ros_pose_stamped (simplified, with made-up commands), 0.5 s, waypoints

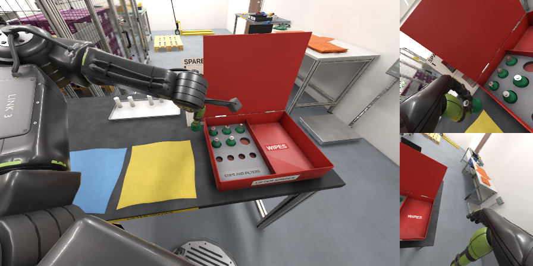R 454 -365 433, 0 0 -100, 100 0 0, 96, tips 15 -12 123, 21 106 124, 4 106 125, -13 107 122, -28 104 102. L 461 171 148, 8 15 -98, -98 -18 -11, 7, tips 14 -33 124, 23 -53 125, 6 -58 125, -10 -43 56, -22 -42 51. Base. Head 20 46. Camera 97 27 485, 65 24 -72, 34 -94 0
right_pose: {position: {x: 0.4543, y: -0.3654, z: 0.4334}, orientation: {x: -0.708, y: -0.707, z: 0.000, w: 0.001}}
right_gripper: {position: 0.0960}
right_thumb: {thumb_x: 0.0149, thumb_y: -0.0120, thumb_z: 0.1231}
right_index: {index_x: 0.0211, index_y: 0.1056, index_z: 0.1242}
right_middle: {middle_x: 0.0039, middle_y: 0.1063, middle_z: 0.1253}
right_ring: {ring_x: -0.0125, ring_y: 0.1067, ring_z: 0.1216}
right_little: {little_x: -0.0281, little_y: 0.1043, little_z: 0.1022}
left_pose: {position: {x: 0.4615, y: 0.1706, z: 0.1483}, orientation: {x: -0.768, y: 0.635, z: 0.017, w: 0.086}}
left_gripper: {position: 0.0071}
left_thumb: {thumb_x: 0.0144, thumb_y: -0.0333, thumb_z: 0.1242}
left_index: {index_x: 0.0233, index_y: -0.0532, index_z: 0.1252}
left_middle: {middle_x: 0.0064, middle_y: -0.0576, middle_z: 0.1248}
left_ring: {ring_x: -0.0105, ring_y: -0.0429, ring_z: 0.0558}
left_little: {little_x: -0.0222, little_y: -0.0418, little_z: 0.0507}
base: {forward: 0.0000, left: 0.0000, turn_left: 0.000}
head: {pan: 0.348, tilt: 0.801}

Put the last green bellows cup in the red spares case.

right_pose: {position: {x: 0.4540, y: -0.3660, z: 0.4334}, orientation: {x: -0.708, y: -0.707, z: 0.000, w: 0.001}}
left_pose: {position: {x: 0.4953, y: 0.0693, z: 0.1457}, orientation: {x: -0.752, y: 0.654, z: 0.016, w: 0.084}}
left_gripper: {position: 0.0000}
left_thumb: {thumb_x: 0.0153, thumb_y: -0.0426, thumb_z: 0.1219}
left_index: {index_x: 0.0225, index_y: -0.0497, index_z: 0.1240}
left_middle: {middle_x: 0.0060, middle_y: -0.0526, middle_z: 0.1219}
left_ring: {ring_x: -0.0107, ring_y: -0.0432, ring_z: 0.0557}
left_little: {little_x: -0.0218, little_y: -0.0418, little_z: 0.0506}
base: {forward: 0.0002, left: 0.0000, turn_left: 0.000}
head: {pan: 0.346, tilt: 0.801}
